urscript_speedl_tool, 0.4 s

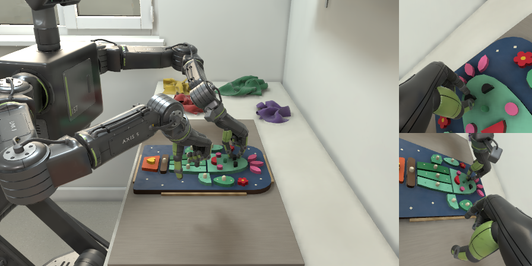R -24 498 844, 0 100 0, 57 0 82, 38, tips 15 10 124, 15 83 125, 7 43 74, -10 40 66, -22 39 59. L 117 578 1067, 0 100 0, -100 0 0, 1, tips 15 -36 124, 16 -59 125, 7 -45 63, -10 -42 56, -22 -41 51. Base. Camera 1433, 0 43 90, 100 -1 0

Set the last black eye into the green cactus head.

speedl(in_tool([0.000, 0.000, 0.000, 0.00, 0.00, 0.00]), a=5) # right
rq_move(154) # right
set_thumb([0.000, 0.000, 0.000]) # right
set_index([0.000, 0.000, 0.000]) # right
set_middle([0.000, 0.000, 0.000]) # right
set_ring([0.000, 0.000, 0.000]) # right
set_little([0.000, 0.000, 0.000]) # right
speedl(in_tool([0.000, 0.000, 0.008, 0.00, 0.00, 0.00]), a=5) # left
rq_move(255) # left
set_thumb([-0.001, 0.010, 0.002]) # left
set_index([-0.001, -0.008, 0.002]) # left
set_middle([0.000, 0.000, 0.000]) # left
set_ring([0.000, 0.000, 0.000]) # left
set_little([0.000, 0.000, 0.000]) # left
set_base([0.000, 0.000, 0.000])
